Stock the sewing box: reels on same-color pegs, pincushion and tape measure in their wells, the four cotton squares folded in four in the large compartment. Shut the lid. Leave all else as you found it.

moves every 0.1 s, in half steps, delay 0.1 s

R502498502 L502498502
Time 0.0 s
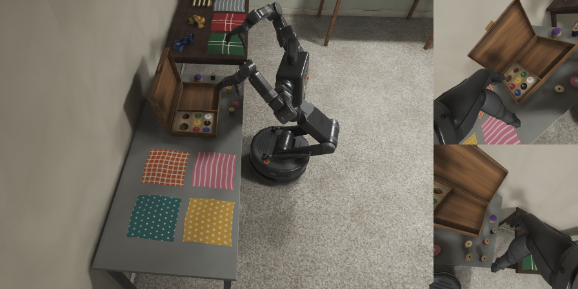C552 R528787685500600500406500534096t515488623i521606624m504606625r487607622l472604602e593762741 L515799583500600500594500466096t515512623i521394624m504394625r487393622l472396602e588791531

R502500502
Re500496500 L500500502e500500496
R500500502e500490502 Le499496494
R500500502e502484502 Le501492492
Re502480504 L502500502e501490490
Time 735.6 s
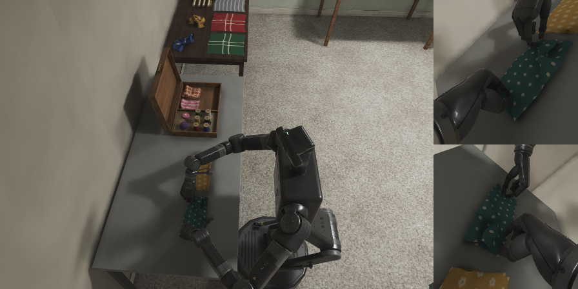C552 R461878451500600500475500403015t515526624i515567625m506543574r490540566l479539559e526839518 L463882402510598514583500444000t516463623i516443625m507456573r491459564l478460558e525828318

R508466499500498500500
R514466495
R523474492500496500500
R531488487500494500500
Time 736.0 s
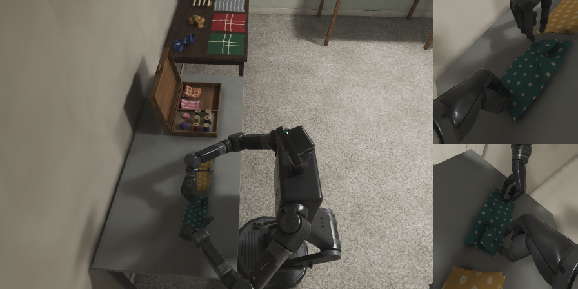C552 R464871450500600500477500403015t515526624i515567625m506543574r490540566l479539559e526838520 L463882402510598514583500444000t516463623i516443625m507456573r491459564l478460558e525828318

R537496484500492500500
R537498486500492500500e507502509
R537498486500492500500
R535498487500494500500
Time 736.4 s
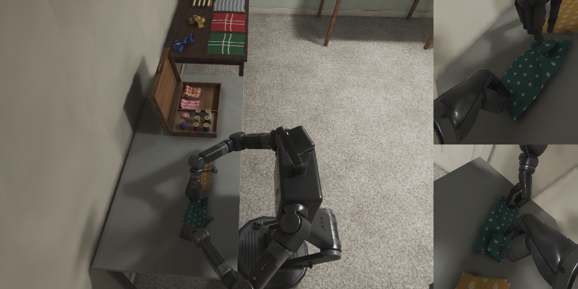C552 R470871447500600500482500402015t515526624i515567625m506543574r490540566l479539559e528839521 L463882402510598514583500444000t516463623i516443625m507456573r491459564l478460558e525828318

R533500487500494500500
R527500489500494500500
R519498492
R512498495
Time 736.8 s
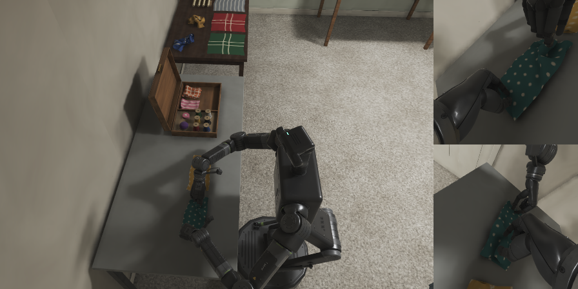C552 R475871444500600500486500401015t515526624i515567625m506543574r490540566l479539559e529840522 L463882402510598514583500444000t516463623i516443625m507456573r491459564l478460558e525828318

R508498499
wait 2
R500498500
hold
R500500500500498500500
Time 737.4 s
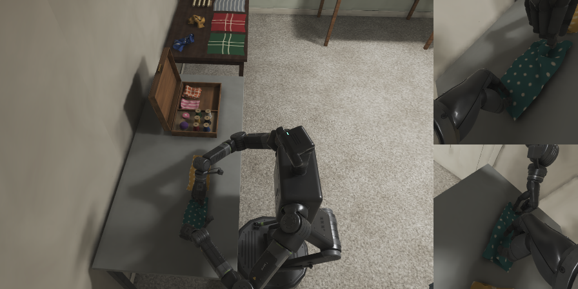C552 R476871444500600500486500401015t515526624i515567625m506543574r490540566l479539559e529840522 L463882402510598514583500444000t516463623i516443625m507456573r491459564l478460558e525828318

R502502502
R504508502
R504514502
R504520502
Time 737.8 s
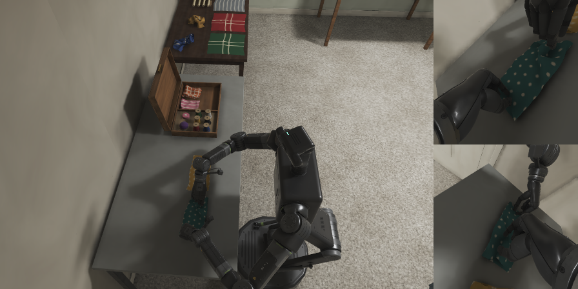C552 R476873444500600500486500401015t515526624i515567625m506543574r490540566l479539559e530841522 L463882402510598514583500444000t516463623i516443625m507456573r491459564l478460558e525828318

R504524504
R506526503
R510524503
R516518500
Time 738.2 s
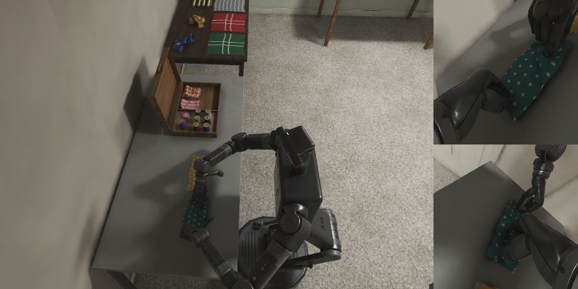C552 R477878445500600500486500401015t515526624i515567625m506543574r490540566l479539559e532843522 L463882402510598514583500444000t516463623i516443625m507456573r491459564l478460558e525828318

R524510500
R530502499
R532502499t500505499i500495499m500500499r500501499l500501499
R530498499t501507499i501493499m500500497r500500497l501500497
